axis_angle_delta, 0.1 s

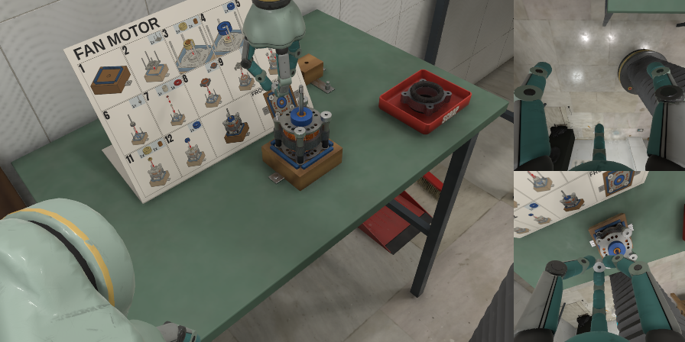R 611 -256 193, 0 0 -100, -99 -11 0, 14, tips 0 -15 146, 13 7 146, -14 7 146. L 539 290 231, 0 0 -100, 0 -100 0, 142, tips 0 82 147, 71 -41 147, -71 -41 147. Base. Camera 377 362 676, 29 -63 -72, -93 -35 -7

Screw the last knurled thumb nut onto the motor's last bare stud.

right position: 0.7 -0.6 -4.2; rotation: -0.01 0.00 1.00 7.4; gripper: 0.0; thumb: 0.0 0.8 -0.4; index: -1.1 -0.6 -0.6; middle: 1.0 -0.5 -0.6
left position: 0.0 0.0 0.0
base: 0.0 0.0 0.0
